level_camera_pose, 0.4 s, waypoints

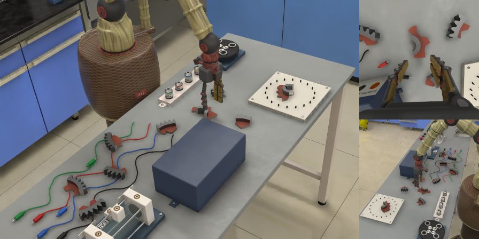R 46 1216 1651, 0 100 0, 74 0 68, 66. Base. Camera 1304, -5 62 78, 100 7 0
R512804663500600500574500568066 B500500500

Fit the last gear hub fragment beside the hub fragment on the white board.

R505810669500600500574501568029
